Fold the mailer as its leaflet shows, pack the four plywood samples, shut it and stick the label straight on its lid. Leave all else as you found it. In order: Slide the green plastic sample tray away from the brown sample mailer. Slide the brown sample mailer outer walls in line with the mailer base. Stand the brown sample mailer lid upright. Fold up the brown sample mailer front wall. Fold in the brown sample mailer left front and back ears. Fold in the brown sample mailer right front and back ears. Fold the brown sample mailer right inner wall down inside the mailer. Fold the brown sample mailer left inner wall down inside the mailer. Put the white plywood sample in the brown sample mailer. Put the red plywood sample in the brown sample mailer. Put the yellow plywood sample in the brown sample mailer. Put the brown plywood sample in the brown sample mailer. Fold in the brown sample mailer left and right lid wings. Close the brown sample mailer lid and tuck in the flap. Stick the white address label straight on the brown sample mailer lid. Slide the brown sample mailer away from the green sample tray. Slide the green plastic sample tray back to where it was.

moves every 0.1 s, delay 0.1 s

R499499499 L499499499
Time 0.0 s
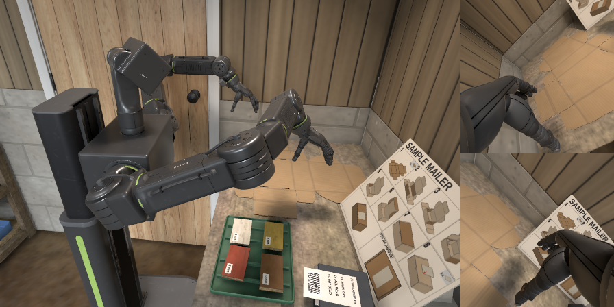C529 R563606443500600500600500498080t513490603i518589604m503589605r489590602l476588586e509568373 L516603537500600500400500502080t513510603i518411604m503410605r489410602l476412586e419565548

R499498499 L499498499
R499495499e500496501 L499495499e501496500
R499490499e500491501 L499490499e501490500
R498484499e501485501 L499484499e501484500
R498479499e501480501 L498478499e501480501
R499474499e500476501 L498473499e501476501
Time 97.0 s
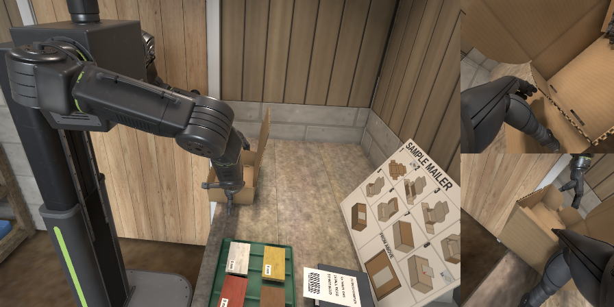C529 R502651447502600505509494599080t512472593i518606593m503607594r490607591l475601575e489552375 L507640513499600495401500515080t513511603i518411604m503410605r490410602l476412586e417581546

R498510498
R498511498
R498512498
R498512498
hold
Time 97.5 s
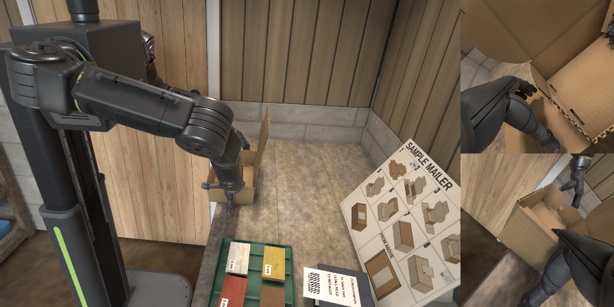C529 R503651447503600505509494599080t513472593i518606593m503607594r490607591l475600575e489553375 L507640513499600495401500515080t513511603i518411604m503410605r490410602l476412586e417581546

hold
R499510498t500506504i500494505m500494505r500495504l501494505
R499508499500501502500t500510507i500488508m500488508r500490508l501489509
R500506499t500511507i500486509m500487508r500489508l501489509
R500505499t500508505i500486508m500487507r500488507l500491506
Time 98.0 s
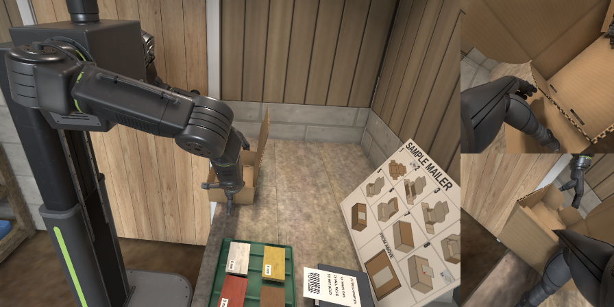C529 R503651448503600505510495599080t513477596i518601598m503602599r490603594l476593582e489553376 L507640513499600495401500515080t513511603i518411604m503410605r490410602l476412586e416581546

R500503499501501502500t500505502i500487505m500487504r500487505l500491505
R500501499t500504502i500498501m500486503r500488503l500491504
R500498501t500508504m500486502r500490501l501490504
R500494503t500512503r500489500l501491502
R500490507t500513503m500489501r500488500l500496501
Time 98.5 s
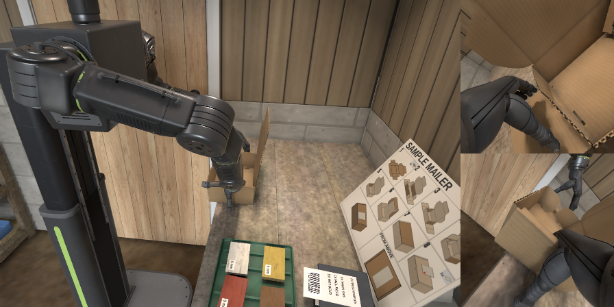C529 R503651448502600506511494599080t513486602i518589604m504587605r490584602l476578590e490552376 L507640513499600495401500515080t513511603i518411604m503410605r490410602l476412586e416581546

R500487508t500513501m500488500r500489500
R500485508t500499500m500492500r500503500l500503500
R500485507499501500500t500501500i500494502m500502500l500507498
R500486505498501500500t500507501i500490503m500504500
R499487504497502501500t501517502i500489503m500501499r500499500l500503499
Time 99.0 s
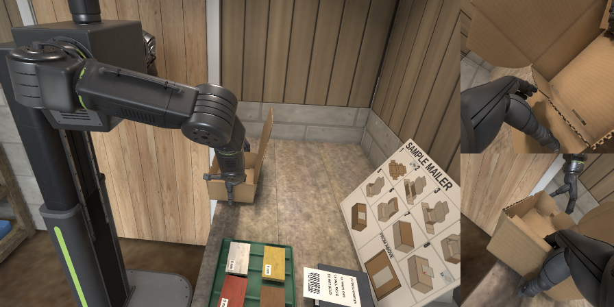C529 R503646451501600505511495599072t512497605i518590604m504574606r490579602l477578591e491547379 L507640513499600495401500515080t513511603i518411604m503410605r490410602l476412586e416581546

R500489502i500492502m500498500
R499491501t500512499i500491501m500492499r500495500l500499501
R499495500499500500500t499507499m500491499r500495500
Ri500492501m500491499r500495500
R499499499t500508499i500493500m500492499r500494500l500495502
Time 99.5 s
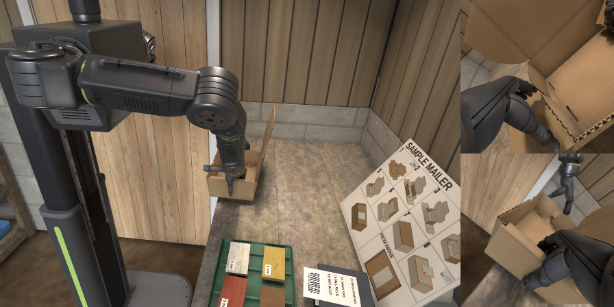C529 R503641453500600502513498599052t513511606i518577607m503573605r490577602l477579590e492541383 L507640513499600495401500515080t513511603i518411604m503410605r490410602l476412586e416581546

Rm500492499
Rt500509498i500494499r500495500
Rt500511497i500491498m500490498r500495500l500499500
Rt500513497i500489498m501488498r500495500
R498499499
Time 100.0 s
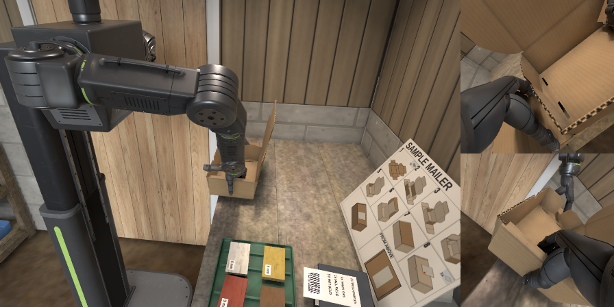C529 R503641453500600502513498599043t513515605i517572606m503569605r490573602l477574592e492540383 L507640513499600495401500515080t513511603i518411604m503410605r490410602l476412586e416581546

R498498499t499506499i500496500m500493499r500498500
Rt498502500i500499500m500495500l499503499 Lm500501500
Rt498499500i500501500m500496499r500499500
Rt499498500i500501500l499504499
Rt499499500i500501500
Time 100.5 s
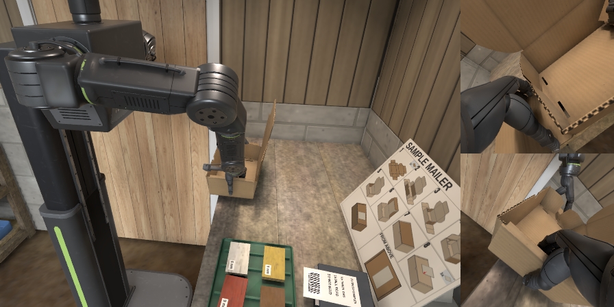C529 R503641453500600501513499599043t512513604i518571605m503567606r490571602l477572593e492540383 L507640513499600495401500515080t513510603i518411604m504410605r490410602l476412586e416581546

Rt500501500i500502500m500496499r500500499
Rt500502500
Rt500505500i500498500
Rt500510500i500496500m501495499r500499500
Rt500518498i500492500m501493499r500498500l500499500
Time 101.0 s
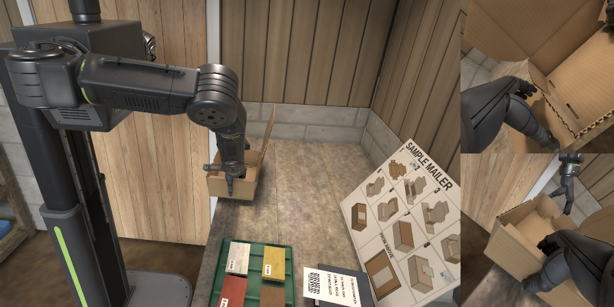C529 R503641453500600502513498599050t513508604i518573605m503568606r490572602l477576592e492540383 L507640513499600495401500515080t513510603i518411604m504411605r490410602l476412586e416581546

Rt501531493i500485498m501489497r500496500
R498499498500499500500t503539486i499478496m500484495r500493500l500498501
R498500497499499500500t503532488i499479496m500484495r500491499l500498501
R498500496t502522493i499480496m500482496r500495500
R499500496i500479495m501483495r500495500l500499500
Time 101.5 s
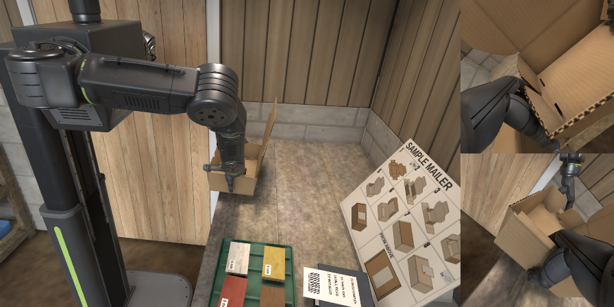C529 R503641452500600501512499599027t512524602i517566605m503562605r489568602l477574592e492539383 L507640513499600495401500515080t512510603i518411604m504410605r490410602l476412586e416581546

R499500496t503526490i500478495m501484495r500495500l500501500 Lm500500501
R499501496t504531486i500478494m501485494r500495499l500501500
R499501496t502524491i500483496m500487496
R499501496t501520493i500485497m500489496r500497500l500502500 Lm499500500
R498501496
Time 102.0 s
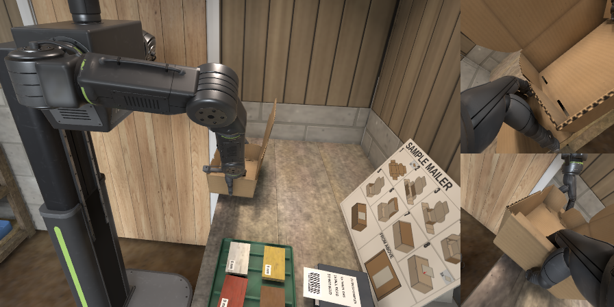C529 R503642451500600500512500599026t513523603i518563605m504559605r489565602l477573592e492540383 L507640513499600495401500515080t512510603i518411604m504410606r490410602l476412586e416581546

R498502497
R498502497
R499501497
R499501497t502523493m500488496r500496499 Lm501500500
R499501497t502527490i499482495m500487495l500501500
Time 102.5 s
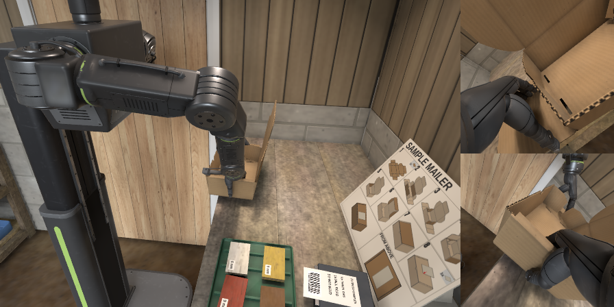C529 R503643449500600500512500599026t513522603i518563605m504559605r489565602l477573592e492541381 L507640513499600495401500515080t512510603i518411604m503410606r490410602l476412586e416581546

R498501497501499499500t503530488i499480495m500486495r501495499
R498500497504499499500t503532486i500479494m501486494
R498499496508499499500i500479494
R498498496510500499500m501486494
R499498495511500498500
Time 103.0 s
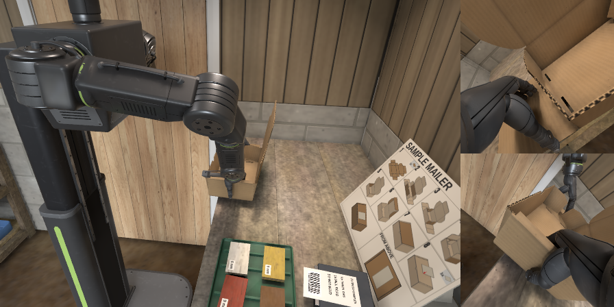C529 R503644449500600504511496599026t513522603i518563605m503558605r490564602l477573592e491544377 L507640513499600495401500515080t512510603i518411604m504410606r490410602l476412586e416581546

R498498496511500498500 Lm499501500
R499498496511500497500
R499498497509500498500
hold
Lm499502500
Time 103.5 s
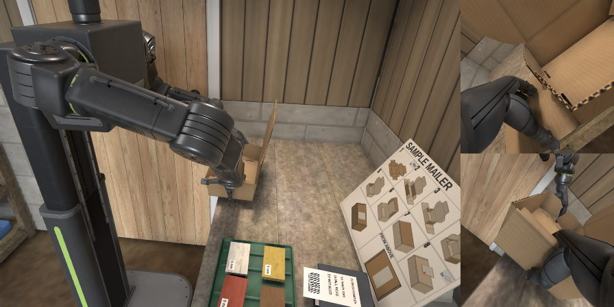C529 R503643448502599516511483598025t513522603i517562605m503558605r490564602l477573592e488552366 L507640513500600495401500515080t512510603i518411604m504409605r490410602l476412586e416581546

Lm499502500
hold
R498498501502500499500
R498499502497500500500
R499500503492500501500
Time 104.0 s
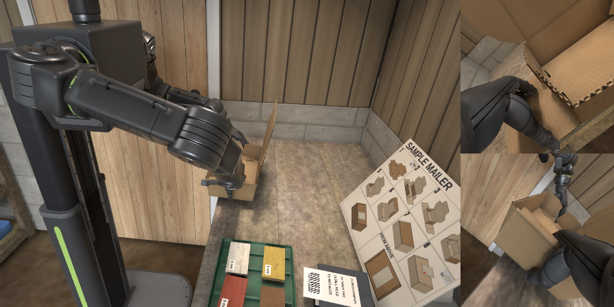C529 R503644447502599517511483598025t513522603i517562605m503558605r490564602l477573592e488553365 L507640513500600495401500515080t512511603i518411604m503410605r490410602l476412586e416581546

R500501503488500501500 Lm500502501
R500501503489501501500t503532486r500495499
R499500500496501500500
R499498498504500499500 Lm501499500
R499498496509500498500
